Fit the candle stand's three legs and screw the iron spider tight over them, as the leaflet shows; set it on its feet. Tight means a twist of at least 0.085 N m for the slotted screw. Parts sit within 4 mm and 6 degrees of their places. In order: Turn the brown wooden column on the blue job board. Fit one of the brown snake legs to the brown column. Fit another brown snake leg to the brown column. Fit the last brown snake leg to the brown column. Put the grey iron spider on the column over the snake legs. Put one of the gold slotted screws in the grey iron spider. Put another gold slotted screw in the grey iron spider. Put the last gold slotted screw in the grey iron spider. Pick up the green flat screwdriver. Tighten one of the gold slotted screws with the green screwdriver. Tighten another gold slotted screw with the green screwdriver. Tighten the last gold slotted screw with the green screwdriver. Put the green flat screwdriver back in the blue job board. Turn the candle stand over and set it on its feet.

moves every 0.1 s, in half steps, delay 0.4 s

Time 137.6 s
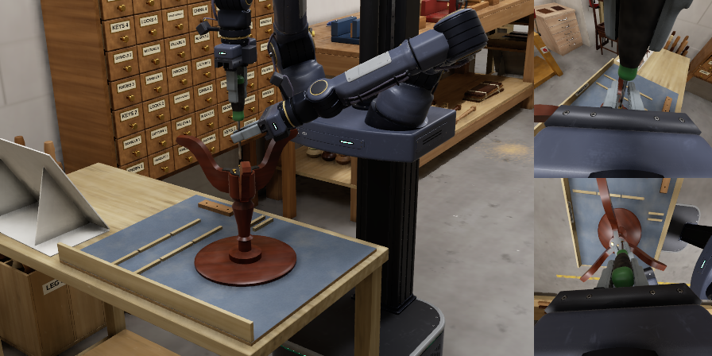C521 R480607646500600501555500584029e511536717 L476630646410541516516498599017e599571629

R500502502500568500515 L500500502500500500483
R500502502500536502512
R502502502500514502500
hold
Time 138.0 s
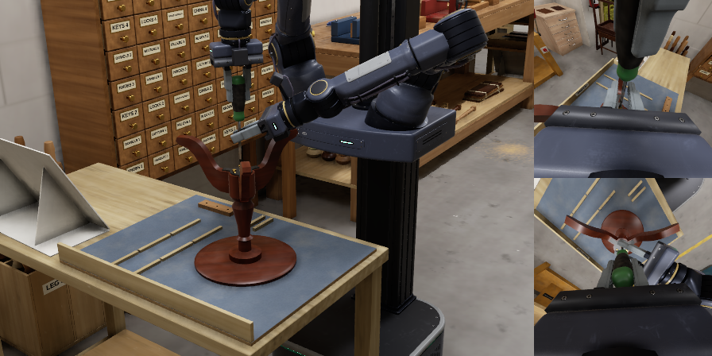C521 R480607645500600501598500519029e517538714 L476630646410541516516498599017e599571629

hold
hold
L500498504
hold
